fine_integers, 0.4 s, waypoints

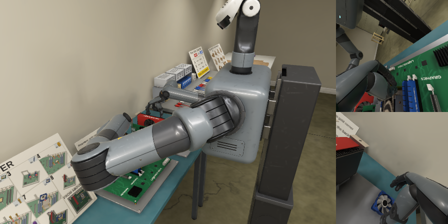R 584 -440 55, 0 1 -100, 100 -5 0, 76, tips 17 0 123, 28 93 125, 6 93 124, -13 41 67. L 426 18 74, 21 -37 -90, 85 53 -2, 1, tips 18 -40 122, 24 -53 123, 6 -61 126, -14 -43 57. Base. Camera -32 741 702, 37 -83 -43, -91 -40 0
58399,-44046,5522,-22706,-21630,-36,7575,1666,47,12340,2775,9262,12493,560,9283,12450,-1313,4061,6698,42621,1765,7440,13268,24008,-3246,52,1814,-4019,12249,2411,-5348,12281,560,-6095,12550,-1357,-4306,5667,0,0,0

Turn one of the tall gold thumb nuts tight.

58394,-44183,5465,-22697,-21622,-44,7583,1635,46,12405,2768,9282,12491,560,9301,12451,-1316,4065,6703,42800,1294,7799,12436,24337,-3000,571,1814,-3822,12261,2418,-5671,12293,560,-6388,12555,-1349,-4315,5669,-3,0,-1
